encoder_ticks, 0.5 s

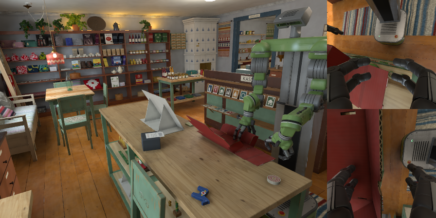R joints -31 -36 66 81 42 -130 -103, 405 -34 14, 15 0 -99, -99 2 -15, 119, tips 18 -68 147, 18 67 147, -18 68 147, -18 -68 146. L joints 15 -16 92 17 86 -155 -31, 434 209 34, -32 -40 -86, -12 92 -38, 45, tips 18 30 131, 18 -30 131, -18 -30 130, -18 30 131. Torso joints 704. Base. Camera 1427 818 607, -44 -85 -29, -88 47 -5
1695,1641,2799,2975,2525,571,880,119,18,-68,147,18,67,147,-18,68,147,-18,-68,146,2218,1863,3092,2238,3022,289,1692,45,18,30,131,18,-30,131,-18,-30,130,-18,30,131,704,0,0,2048

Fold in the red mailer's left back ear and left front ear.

1898,1659,2753,3005,2533,606,665,119,18,-67,147,18,68,147,-18,68,147,-18,-67,147,2218,1863,3092,2238,3022,288,1692,45,18,30,131,18,-31,131,-18,-30,130,-18,30,130,704,0,0,2048
